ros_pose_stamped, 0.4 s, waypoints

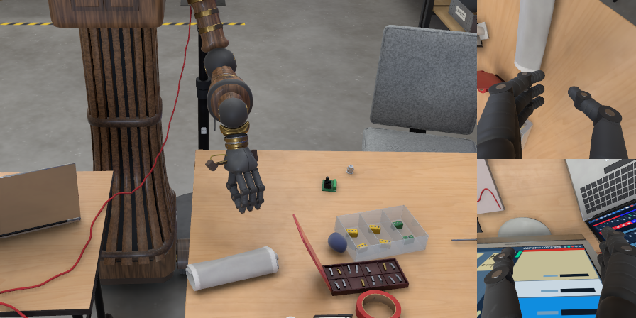R 660 -452 236, 0 0 -100, 0 100 0, 126, tips 0 -75 145, 23 74 147, 0 74 147, -23 74 147. L 637 373 97, 43 11 -90, -78 -46 -43, 36, tips 0 27 145, 23 -26 147, 0 -26 147, -23 -26 147. Camera 1901 248 1085, -83 7 -56, 7 100 3
right_pose: {position: {x: 0.6605, y: -0.4523, z: 0.2357}, orientation: {x: 0.000, y: -1.000, z: 0.000, w: 0.000}}
right_gripper: {position: 0.1261}
right_thumb: {thumb_x: 0.0000, thumb_y: -0.0753, thumb_z: 0.1451}
right_index: {index_x: 0.0230, index_y: 0.0736, index_z: 0.1467}
right_middle: {middle_x: 0.0000, middle_y: 0.0736, middle_z: 0.1467}
right_ring: {ring_x: -0.0230, ring_y: 0.0736, ring_z: 0.1467}
left_pose: {position: {x: 0.6367, y: 0.3726, z: 0.0974}, orientation: {x: -0.838, y: 0.496, z: -0.159, w: 0.162}}
left_gripper: {position: 0.0356}
left_thumb: {thumb_x: 0.0000, thumb_y: 0.0271, thumb_z: 0.1450}
left_index: {index_x: 0.0230, index_y: -0.0261, index_z: 0.1469}
left_middle: {middle_x: 0.0000, middle_y: -0.0262, middle_z: 0.1468}
left_ring: {ring_x: -0.0230, ring_y: -0.0261, ring_z: 0.1468}

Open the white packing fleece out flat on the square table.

right_pose: {position: {x: 0.6608, y: -0.4522, z: 0.2356}, orientation: {x: 0.000, y: -1.000, z: 0.000, w: 0.000}}
left_pose: {position: {x: 0.6972, y: 0.3156, z: 0.0831}, orientation: {x: -0.772, y: 0.559, z: -0.180, w: 0.244}}
left_gripper: {position: 0.0361}
left_thumb: {thumb_x: 0.0000, thumb_y: 0.0285, thumb_z: 0.1448}
left_index: {index_x: 0.0230, index_y: -0.0260, index_z: 0.1469}
left_middle: {middle_x: 0.0000, middle_y: -0.0265, middle_z: 0.1462}
left_ring: {ring_x: -0.0230, ring_y: -0.0255, ring_z: 0.1471}
